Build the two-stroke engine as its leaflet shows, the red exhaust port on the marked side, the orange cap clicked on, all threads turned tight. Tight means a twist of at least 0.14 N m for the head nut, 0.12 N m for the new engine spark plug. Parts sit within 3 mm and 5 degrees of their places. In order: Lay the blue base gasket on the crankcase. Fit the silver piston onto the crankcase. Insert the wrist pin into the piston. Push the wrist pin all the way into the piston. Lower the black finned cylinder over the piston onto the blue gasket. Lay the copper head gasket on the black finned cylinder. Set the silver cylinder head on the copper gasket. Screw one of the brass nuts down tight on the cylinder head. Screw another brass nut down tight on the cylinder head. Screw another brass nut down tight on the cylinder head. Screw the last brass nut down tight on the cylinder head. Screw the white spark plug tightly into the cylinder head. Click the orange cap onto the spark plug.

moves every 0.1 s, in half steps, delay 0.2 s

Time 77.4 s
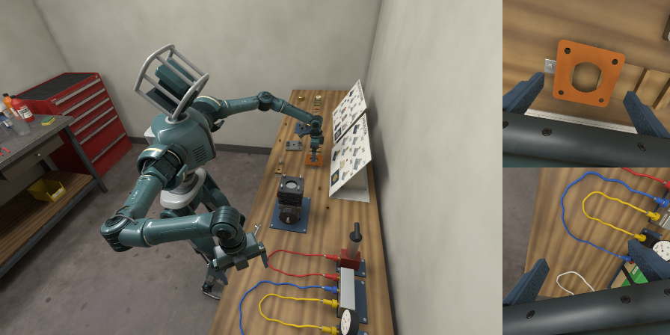C539 R484677346512599497594490532110e405638357 L575740556500600501527499596110e507657576

L500518500
L500508500
hold
hold
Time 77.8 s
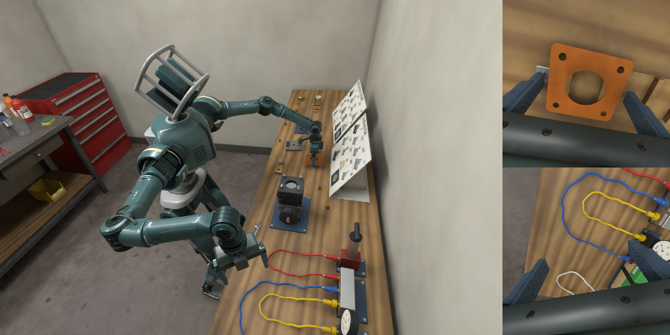C539 R484677346512599497594490532110e405638357 L574748556500600500527500596110e508662573

L500500500500500500497
hold
hold
L500500500500500500497
hold
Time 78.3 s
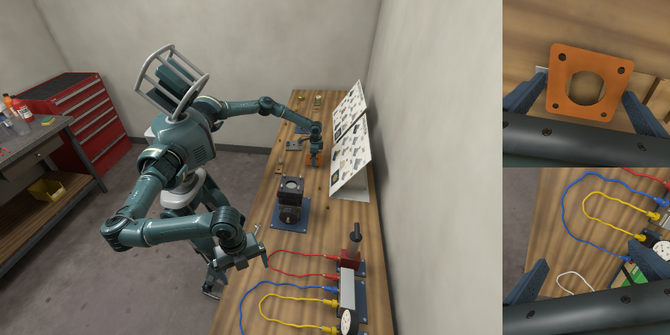C539 R484677346512599497594490532110e405638357 L575748556500600500527500596107e508662573

L500498500500500500497
hold
L500500500500500500497
hold
